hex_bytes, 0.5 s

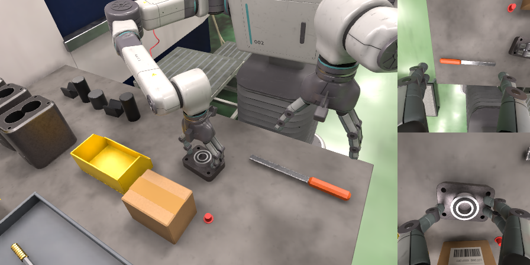R -52 571 485, 0 100 0, 84 0 -54, 72, tips 0 -45 145, 12 44 146, -12 44 146. L 197 400 371, 0 100 0, -84 0 54, 126, tips 0 75 145, 12 -74 147, -12 -74 147. Camera 612, -8 70 71, 99 11 0

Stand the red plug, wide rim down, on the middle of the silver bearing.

8DB5884F38178118016D08008008008008008008008008009A099897D7DB7DF36F3E0800725805800912805800912805
